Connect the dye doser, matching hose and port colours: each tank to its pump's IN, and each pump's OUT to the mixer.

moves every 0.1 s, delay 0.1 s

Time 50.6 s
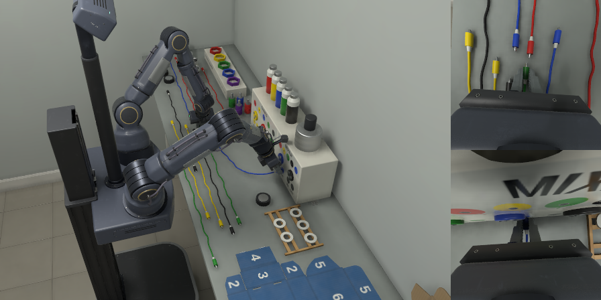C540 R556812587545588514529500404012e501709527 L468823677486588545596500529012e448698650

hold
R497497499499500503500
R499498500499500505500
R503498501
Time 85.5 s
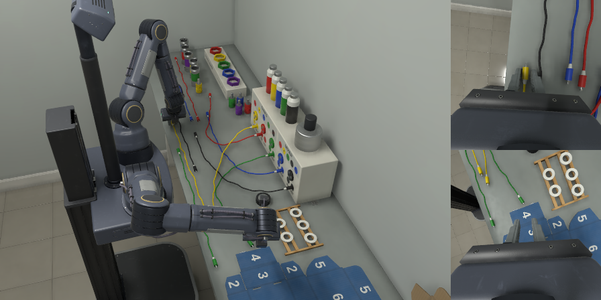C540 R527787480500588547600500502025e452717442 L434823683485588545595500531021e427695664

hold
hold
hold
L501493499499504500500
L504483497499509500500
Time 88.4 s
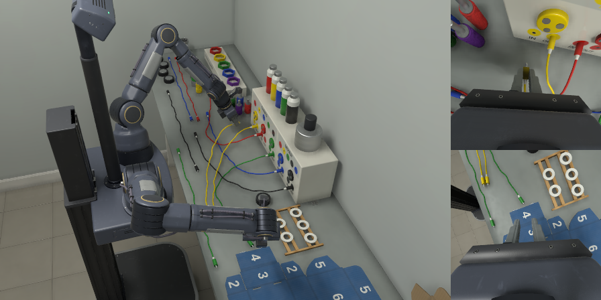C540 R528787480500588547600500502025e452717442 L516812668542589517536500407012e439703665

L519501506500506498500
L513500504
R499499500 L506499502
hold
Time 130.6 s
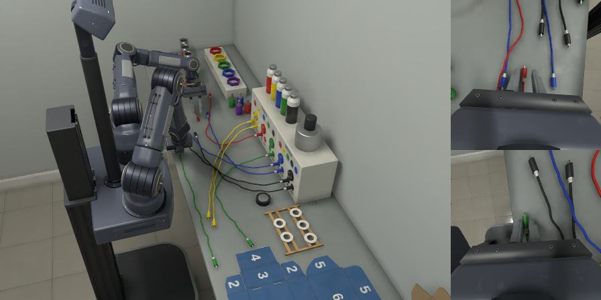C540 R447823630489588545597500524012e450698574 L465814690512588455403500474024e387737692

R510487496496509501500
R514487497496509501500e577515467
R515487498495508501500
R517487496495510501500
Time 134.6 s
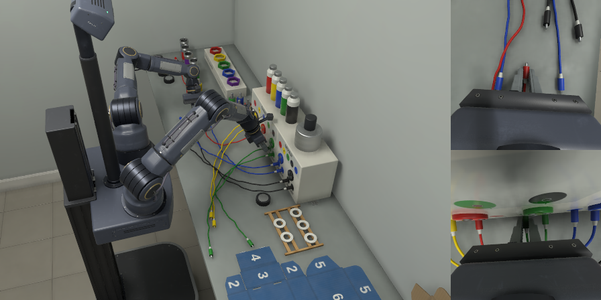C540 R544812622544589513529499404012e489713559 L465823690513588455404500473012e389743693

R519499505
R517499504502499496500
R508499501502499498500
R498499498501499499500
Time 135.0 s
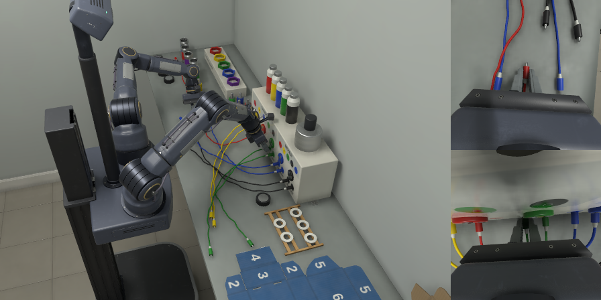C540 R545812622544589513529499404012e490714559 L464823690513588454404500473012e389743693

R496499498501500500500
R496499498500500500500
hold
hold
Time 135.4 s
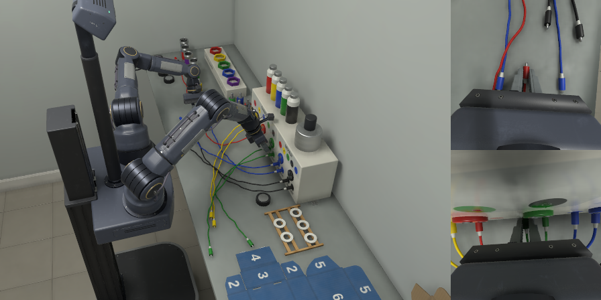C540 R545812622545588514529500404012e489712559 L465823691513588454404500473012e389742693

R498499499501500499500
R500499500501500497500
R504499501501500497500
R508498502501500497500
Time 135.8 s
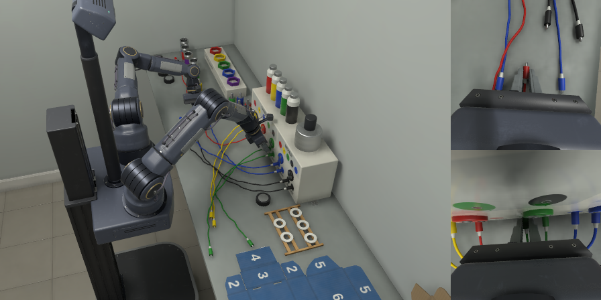C540 R545812622547587514529500404012e488712560 L465823690513588455404500473012e389742693

R512498503501500497500
R517498504501500496500
R517498504
R517498504
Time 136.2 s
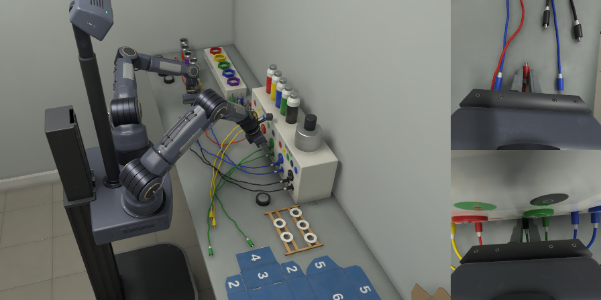C540 R545812622547587513528499404012e488713560 L464823690513588455404500473012e389743693

hold
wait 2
R514498503
R506498501502499498500
R498498499502499500500
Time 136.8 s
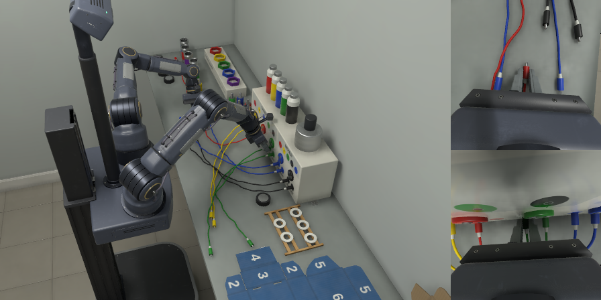C540 R545812622547587513529499404012e488713560 L464823690513588454404500473012e389743693

R496498498501500500500
hold
hold
R497499499500500500512
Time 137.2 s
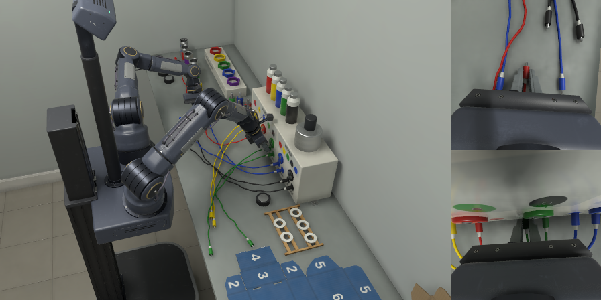C540 R545812622547587514529500404012e488712560 L465823691513588454404500473012e389742693

hold
hold
hold
R498498498
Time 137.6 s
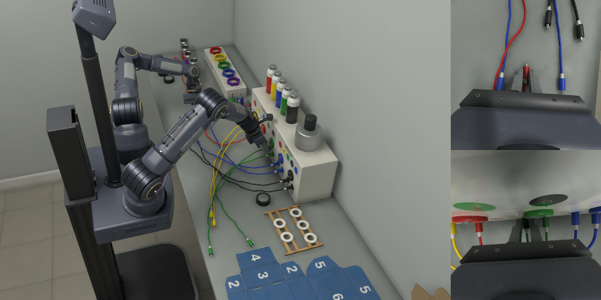C540 R544812622547587514529500404023e487712560 L465823691513588455404500473012e389742693

hold
R499498498 L499498498
R492490497500501500500 L502490491
R485481494500503501500 L507480483501499500500
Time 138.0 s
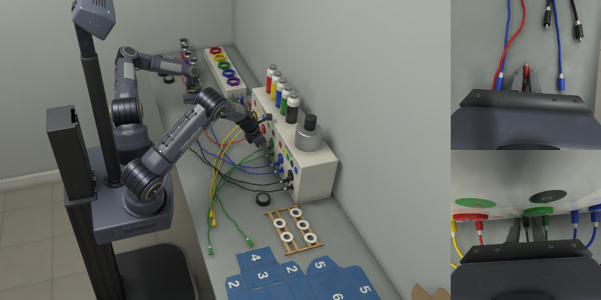C540 R543811622547587514529500404024e486710560 L465822689513588454404500473012e388741693

R479475490500508501500e488480493 L512475470500495500500
R478475486500514502500 L517476459500490500500e501481496
R478482476500517502500 L520480452499487500500e504482496
R479489466500519503500 L522484449498486501500e510481496
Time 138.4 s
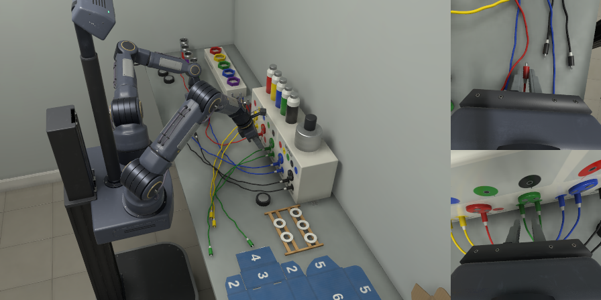C540 R535802618547588507515501401024e482703557 L471813677517588456407500463012e389735692

R480496457500519503500 L522488448498484501500e514482496
R481499454501518503497 L522491448498483502500
R480501450501518502497 L521493448498482503500
R480502449500519502497 L521494448499482504500
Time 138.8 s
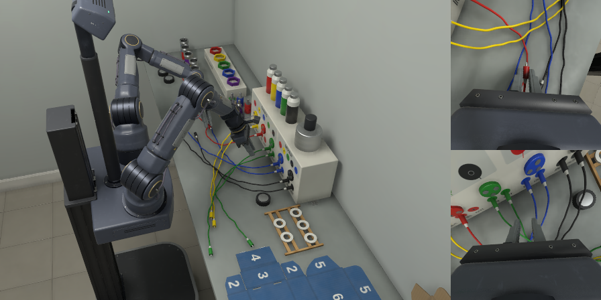C540 R527800600544590496488502401024e476695552 L481809655525588459418496443012e395726690

R480503448500519503500 L521495448499482505500
R481504448501518503500 L521497449500482505500
R481504448501518503500 L521498452501481506500e550473476
R480504447500518503500 L520497455502481506500
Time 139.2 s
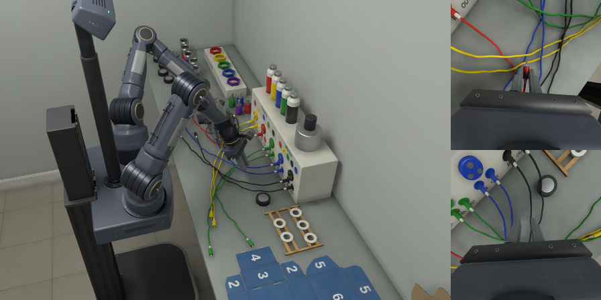C540 R519802578538592486461502408021e472688545 L491808633528590466437491423012e413714683

R480505448500518503500 L520498458503482506500
R480505447500518502500 L521498460504482506500
R480504447501518502500 L522499463505482505500
R480504448502518502500e497492477 L523499468506482504500
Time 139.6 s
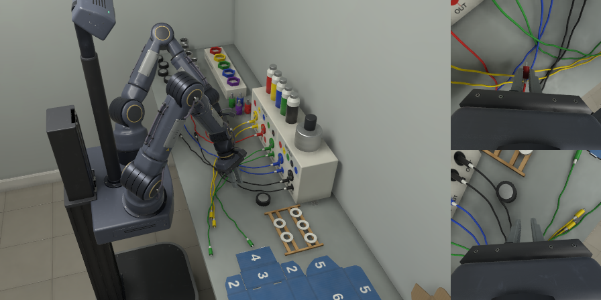C540 R511804555529593477438501422021e469683538 L500808616528594478460490409012e434703668

R481504449502518502500e499494477 L523500475506482502500
R480504448501519502500e498494477 L525500482506481500500
R480504449501519502500 L526501494505481499500
R479505449502518502500 L528503506504481497500e518504481
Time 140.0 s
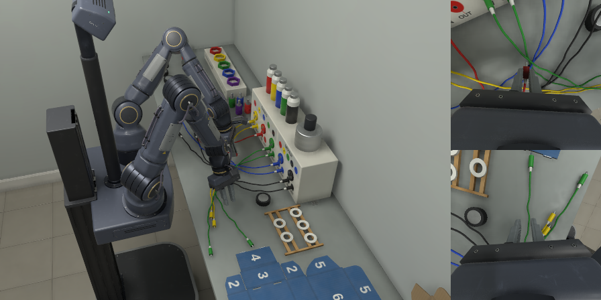C540 R502806531519594473417500444021e467680526 L512808608529595495489499401012e452699648

R479505449502518502500 L528504522502482493500e511504491
R480504450502518502500 L527504536501483490500e505502497
R480505452501518501500 L527505544501484489500e503503500
R480506453502519501500 L526505546501485490500
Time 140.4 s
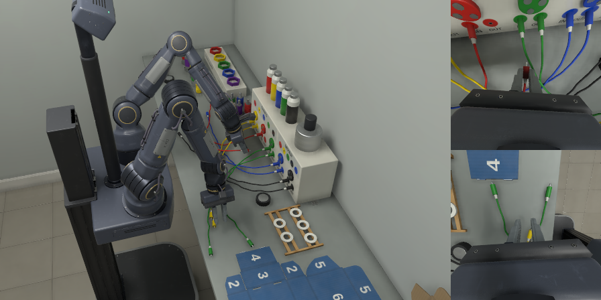C540 R495808512510596473406500465021e466678518 L523810618539592505512501401012e454700646

R482508456502518501500 L523504540501488492500
R485509462502516500500 L518502530501491496500
R489510473501512499500 L514502519500494498500
R494510486500508499500 L510500509
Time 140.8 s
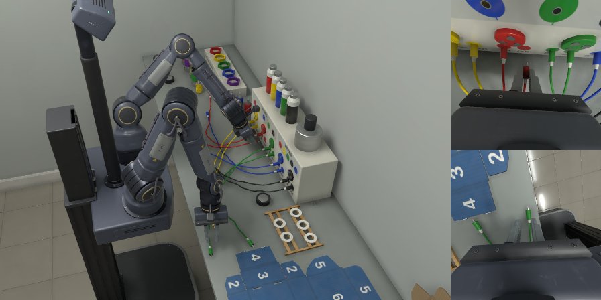C540 R489812494502597474401500490021e468679510 L532812634545588513528500404012e456702647

R497506494 L505499504
R498502498500501500500
hold
L499499499
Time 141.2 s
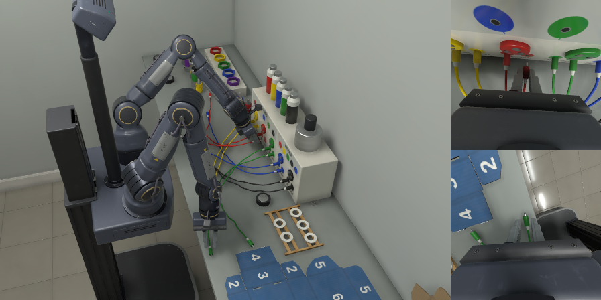C540 R487815492502597474400500495021e471681511 L534812635546588513529499404012e457704648

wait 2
R500499501 L499500500
R500499502 L499500501
L499500501
hold
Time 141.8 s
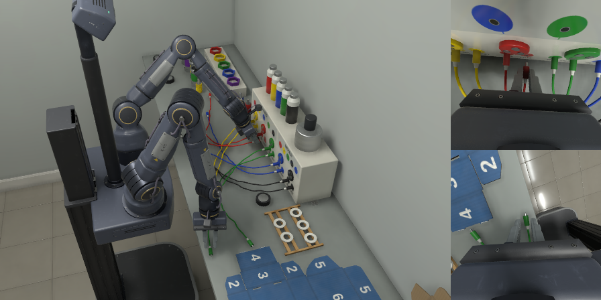C540 R488815492502597474400500494021e471681511 L534812635546588513529500404012e457704648

hold
R499506501500497500500 L503499501501500501500
R499511501500493500500 L508499503
R499515501500493500500 L511500504500500500500
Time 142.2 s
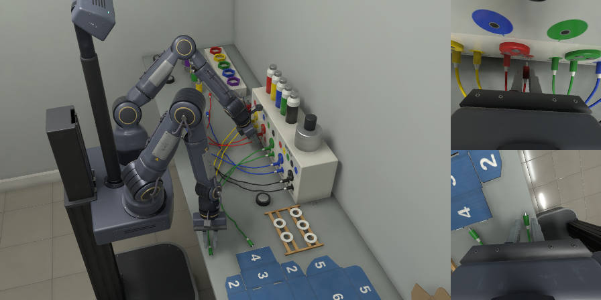C540 R488816493502597474400500491021e473682513 L535812636545588514529501404012e457705648

R499516501500496500500 L511500505500500499500
R498515501500498500500 L511499504500500498500
R499513500500499500479 L512499504
R500508500 L515499505501500497500
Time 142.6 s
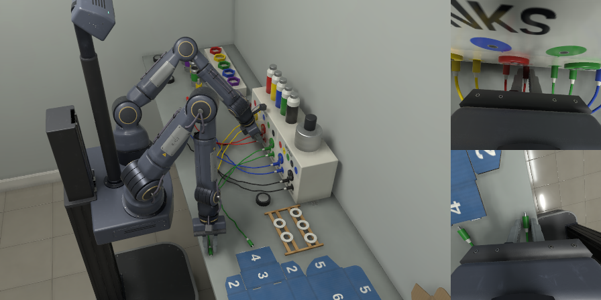C540 R487823493504597474401500486021e483690528 L539812637545588514529500404012e459707649

Re504506511 L518499507
Re502504508 L516499506501499496500
R501501500500500500500e501503504 L513499505
Re501501500 L505499503501500498500
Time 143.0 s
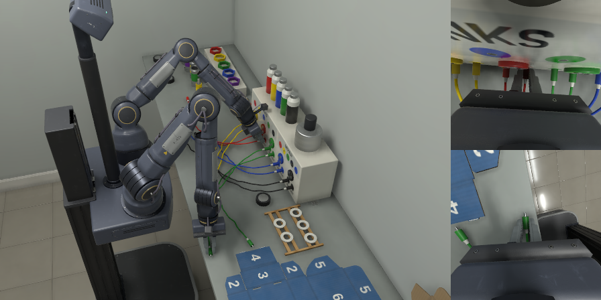C540 R487824493504597475401500485013e485693534 L540812637545588514529500404012e460708649

L496499500500500500500
L495499500
L495499499
hold
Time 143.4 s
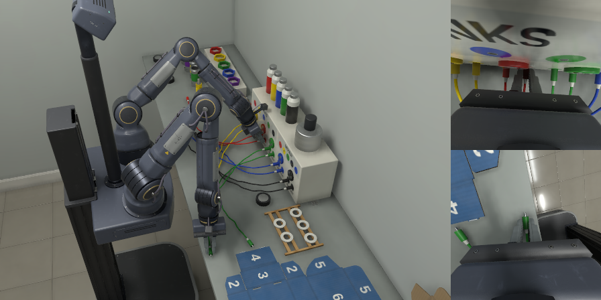C540 R487824493503597474401499486012e485693533 L540812637546588514529500404012e460707649

hold
L496499499500500501512
hold
hold
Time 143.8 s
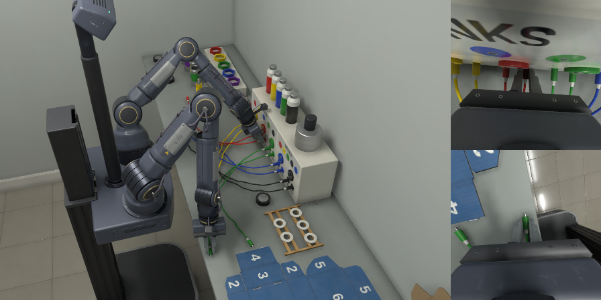C540 R487824493503597474401500486013e485693533 L540812637546588514529500404012e459707649

hold
hold
hold
R502497505500498500500 L495495499
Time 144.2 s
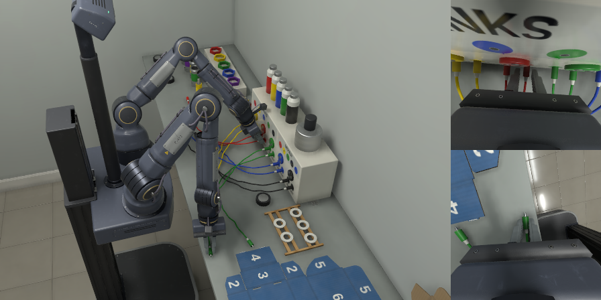C540 R487824493504597474401500486013e485693534 L539812637545588514529500404024e459707649

R505490514500494500500 L488486497500499500500
R508480524500490501500e470469457 L480477496500495501500
R510472533500486502500e463468444 L475474498500489502500
R511468539500484502500e464476454 L471479507499485503500
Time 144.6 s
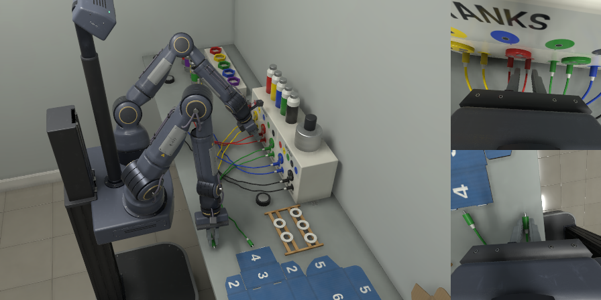C540 R491816503505597475404498472013e474682519 L532804636543589517537500407024e453699647

R514468542500483501500 L467488523499483503500
R514471544500482500500 L465496536499482503500e479489509
R515473546500482499500 L464500541499482502500e479492512
R515474546501482498500 L464501541499483502500
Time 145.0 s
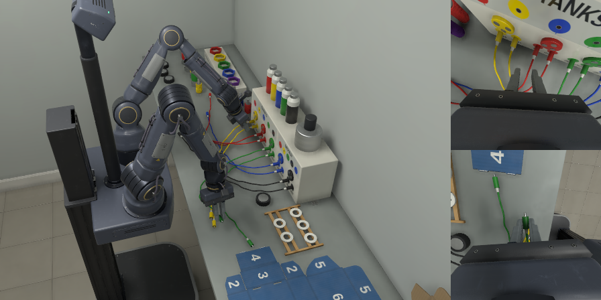C540 R496805519511597476413498451013e465678511 L520801647535591525557501418024e446695649

R515476547501482499500 L465501541499483502500
R515479548501482499500 L465502542499483501497
R515481549501482499500 L465503542499483501500
R515483550501481500500 L466503542499484501497
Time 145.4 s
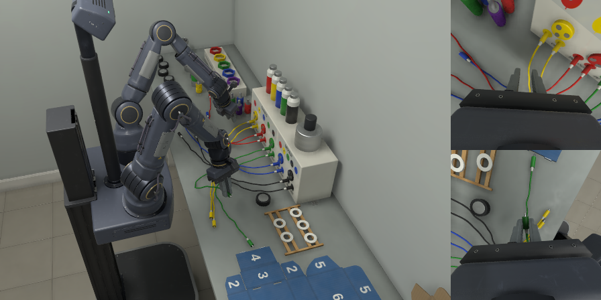C540 R504794543519597482432500427013e462677514 L503803667525592531578501437021e435691653

R515485550500481500500 L466503541499484501500
R516486552500481500500 L466503542499483500500
R515488551501481500500 L467503541499483500500
R515490551501481500500 L466504542499483500500
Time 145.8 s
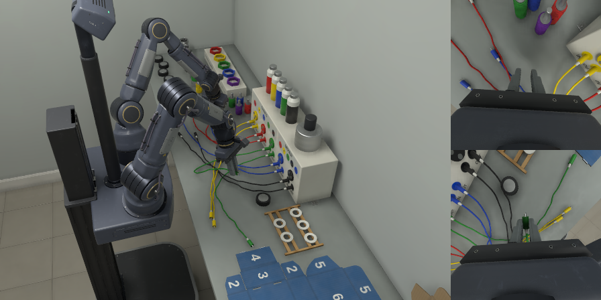C540 R510789562522597487452499412013e465678520 L490804683517592534589500455021e430690656

R515493551500481500500 L466504541499484500500e488504512
R515494552500481499500 L466504542500484500500e488505512
R515494551501482499500 L467504541500484500500
R515495552501481500500 L466504541500484500500
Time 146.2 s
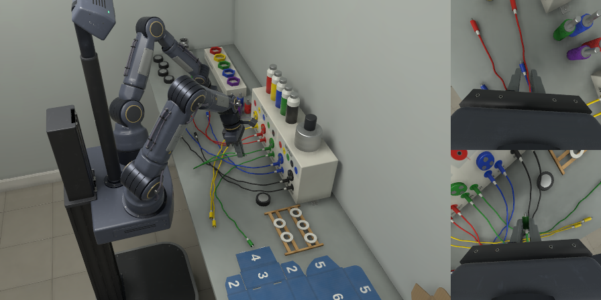C540 R516786584525597493478499403013e471682530 L476806701509593536597500478021e425691660

R516495552501481500500 L466504541500484500500
R516496552501481500500 L466505541500483500500
R516497552501482500500 L467506540500483500500
R517498551500482500500 L467507539500484500500
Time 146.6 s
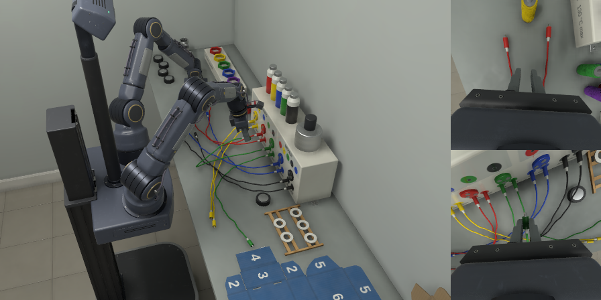C540 R524784610525597502509500400013e479693545 L460809721499593537600499505021e421695666

R518499550500483499500 L470507536500485500500
R519504540501487499500 L476507528500488500500
R520510526501492500500 L483509519500490500500
R518511511501497500500 L491507509500494500500e500510509
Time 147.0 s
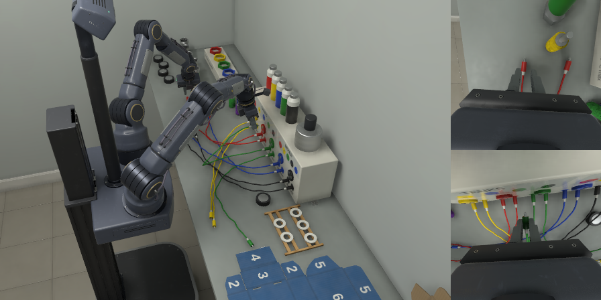C540 R532786628524597506528499404013e485705556 L449813734492593535597500524021e420700672

R514507505
R508502502
R504499499
R501499498
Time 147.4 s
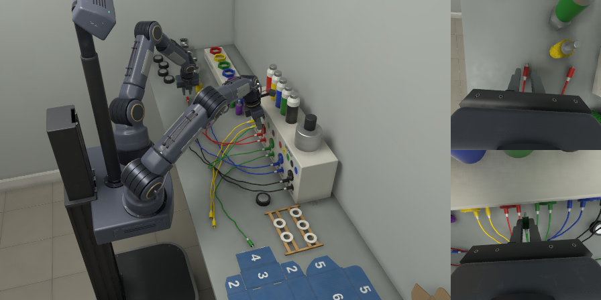C540 R536788630524597507529500404013e486709558 L449814734491593535597500526021e420701673

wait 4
R499499498
L500499498
R499498498
hold
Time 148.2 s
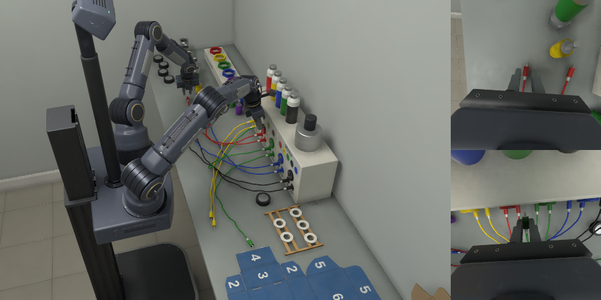C540 R536788629525597507528500404013e487709558 L449814734491593535597500526021e420701673

hold
R504499499 L499505499500503500500
R509498500 L500512498500506500500
R512498501 L500517498500505500500
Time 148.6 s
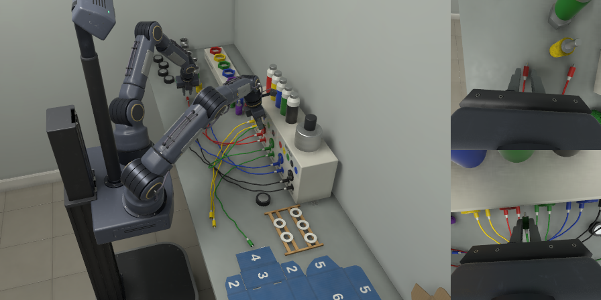C540 R538788629524597507528500404013e487710558 L449817734492593535598500522021e420702674

R511498502501499499500 L500516499500503500500
R511499503501499498500 L500513499
R513498502501500497500 L500510498500500500479
R516498503 L500505499
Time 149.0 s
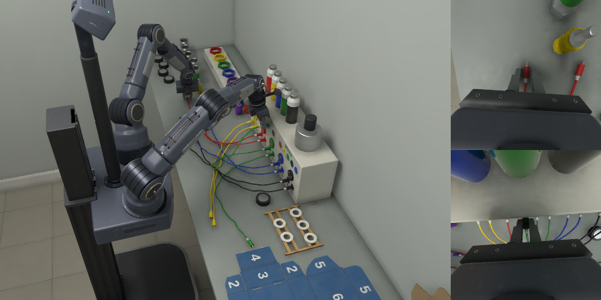C540 R541788630524597507529500404013e488713560 L449822734493593535598500519021e422705675

R519498504502501496500
R518498503 L501500500
R514498502
R506498499502500497500e502496495
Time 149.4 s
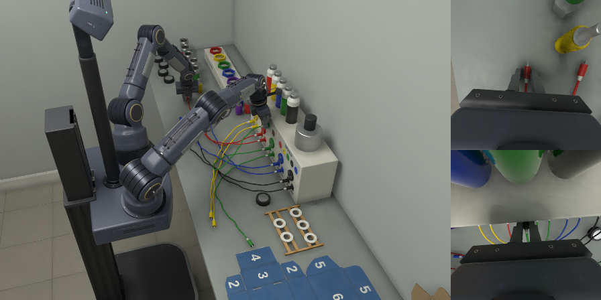C540 R542788631524597507529499404013e489716561 L449823734493593535598500519021e423707676

R497498497501500499500e501493493
R495498497
R495498497500500500500
R496498497
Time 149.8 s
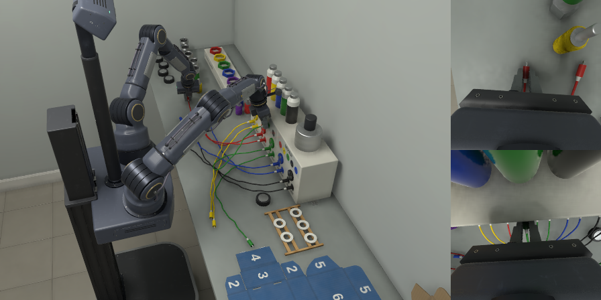C540 R542788631525597508529500404013e489714560 L450823734493593535598500519013e423706676

hold
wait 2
R496498497500500501511
hold
hold
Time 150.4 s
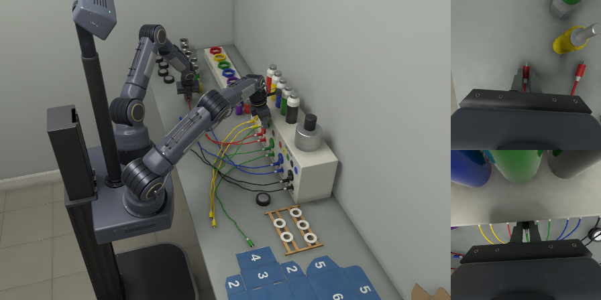C540 R542788631525597508529501404013e489713559 L449823734493593535598500519013e423706676

hold
hold
hold
R498493498 L503496494501501500500
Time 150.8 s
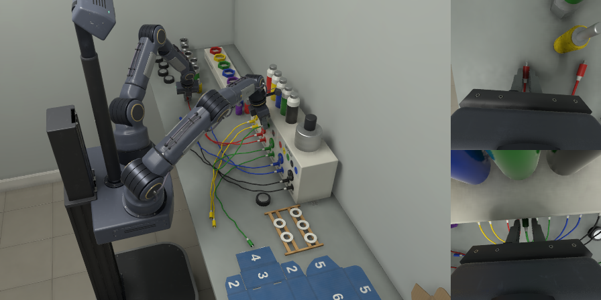C540 R541787630524597508529500404024e489713559 L449823734493593535598500519013e423706676

R495482497 L508489486501502500500
R492476487500502499500 L514480476500504500500
R492481470500505500500 L520473468500506500500
R495489455500508500500 L523471462500507500500e498478481
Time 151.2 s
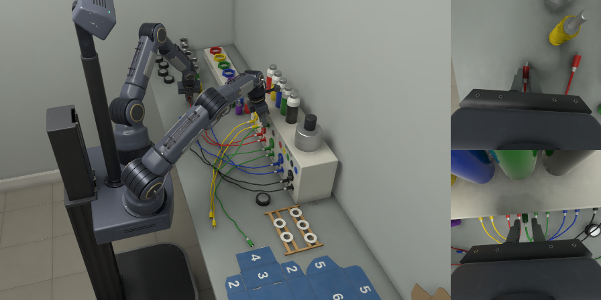C540 R539782629525597507528500404024e487708556 L453819729494593536599500516013e424702672

R498496447500510500500 L525471459500507500500e496479481
R498500444500512500500 L526472458500508500500
R498502445500512500500 L525475459500508500500
R497501445500511500500 L526476457499509500500
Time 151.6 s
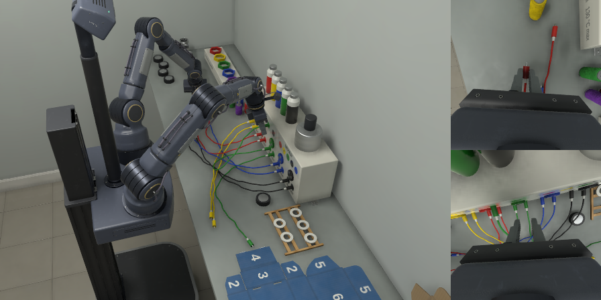C540 R538779608526597504514500401024e485696542 L463807712498593536600500505013e422692663

R498501444500511500500 L527477456499510500500
R498502444499512500500 L527479456500511500500
R498502444499512501500 L527481455500512500500
R498502445500512501500 L527483455500512500500
